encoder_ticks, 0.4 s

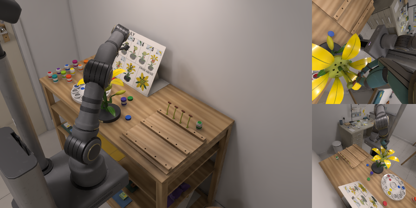R joints -13 26 26 73 18 100 150, 354 302 289, -19 72 -66, -59 -62 -51, 0, tips 19 34 104, 19 51 105, 5 28 64. Torso joints 593. Base. Camera -238 -669 1022, 54 55 -64, 71 -70 0
1897,2340,2343,2881,2250,3189,3754,0,19,34,104,19,51,105,5,28,64,593,0,0,2048

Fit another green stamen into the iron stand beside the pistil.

1898,2341,2342,2891,2248,3178,3748,0,19,40,102,18,46,103,5,29,64,593,0,0,2048
